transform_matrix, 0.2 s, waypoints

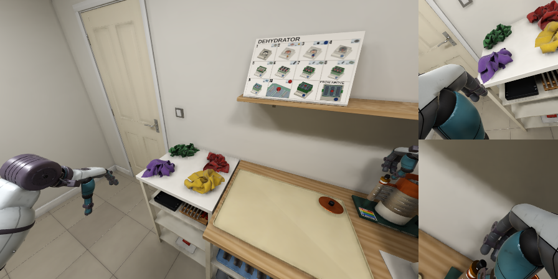R 808 -657 259, 8 -2 -100, 97 -22 8, 22, tips 21 37 153, 34 79 154, 8 79 154. L 419 552 211, 0 0 -100, -98 -18 0, 119, tips 21 14 152, 30 -130 154, 6 -130 154. Base. Camera 136 23 684, 86 22 -47, 25 -97 0
right matrix: 0.218 0.973 0.080 0.808 0.976 -0.217 -0.016 -0.657 0.002 0.082 -0.997 0.259; gripper: 0.022; thumb: 0.021 0.037 0.153; index: 0.034 0.079 0.154; middle: 0.008 0.079 0.154
left matrix: 0.176 -0.984 0.000 0.419 -0.984 -0.176 0.004 0.552 -0.003 -0.001 -1.000 0.211; gripper: 0.119; thumb: 0.021 0.014 0.152; index: 0.030 -0.130 0.154; middle: 0.006 -0.130 0.154
base: 0.000 0.000 0.000

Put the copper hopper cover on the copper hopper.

right matrix: 0.242 0.964 0.114 0.773 0.970 -0.241 -0.025 -0.644 0.003 0.117 -0.993 0.271; index: 0.033 0.079 0.154; middle: 0.008 0.078 0.154
left matrix: 0.176 -0.984 0.001 0.418 -0.984 -0.176 0.004 0.551 -0.004 -0.001 -1.000 0.212
